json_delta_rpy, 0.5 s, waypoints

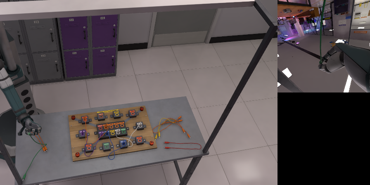R 117 756 349, 55 54 63, -69 72 -2, 1, tips 14 35 124, 16 58 125, 6 45 65. Base. Camera 357 1727 1846, -48 -42 -77, -75 66 10

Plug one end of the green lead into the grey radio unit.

{"arm": {"position": {"x": 1.0, "y": 3.0, "z": 166.9}, "rotation": {"roll": 14.3, "pitch": -13.3, "yaw": -12.4}, "grip": 0.00, "thumb": {"thumb_x": 0.9, "thumb_y": 5.2, "thumb_z": -1.3}, "index": {"index_x": 0.8, "index_y": -5.7, "index_z": -1.9}, "middle": {"middle_x": -0.1, "middle_y": 0.1, "middle_z": -0.5}}}
